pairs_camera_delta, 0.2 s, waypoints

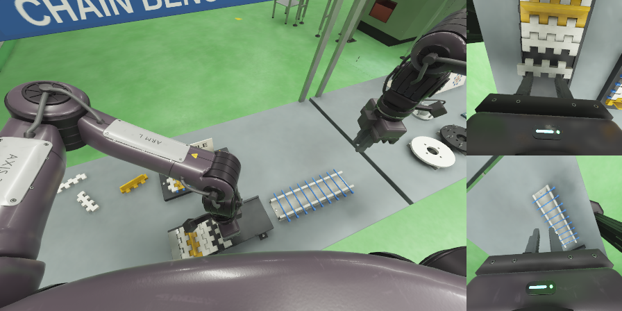R 365 -32 534, 1 57 82, -9 82 -57, 19. L -21 219 567, 2 60 80, -37 -74 57, 44. Base. Camera 670, 0 -56 -83

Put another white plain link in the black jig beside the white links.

R: position x=+0 y=+0 z=+0 | L: position x=-2 y=+1 z=+2 grip=-10 | base forward=+0 left=+0 turn_left=+0.0
